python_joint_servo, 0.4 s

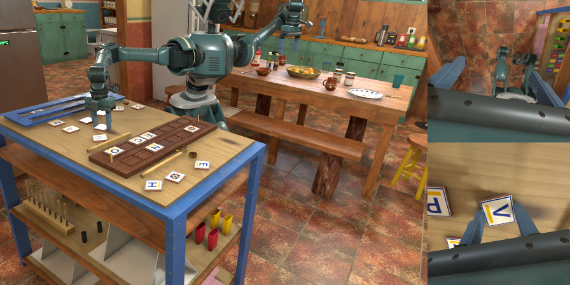R joints 90 131 -94 100 -91 85 25, 107 -649 28, 0 -1 -100, 83 55 0, 50. L joints 153 49 -119 107 -47 100 -128, 349 228 310, 0 0 -100, 0 -100 0, 110. Torso joints 337. Base. Camera 1274 -1145 557, -64 63 -43, 67 74 7
right.servo_j([1.563, 2.288, -1.649, 1.743, -1.584, 1.483, 0.443])
right.gripper.move(0.050)
left.servo_j([2.673, 0.850, -2.074, 1.873, -0.819, 1.748, -2.233])
left.gripper.move(0.110)
torso.move(0.337)
base.move(0.000, 0.000, 0.000)

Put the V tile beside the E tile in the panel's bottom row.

right.servo_j([1.556, 2.289, -1.631, 1.744, -1.577, 1.496, 0.442])
right.gripper.move(0.040)
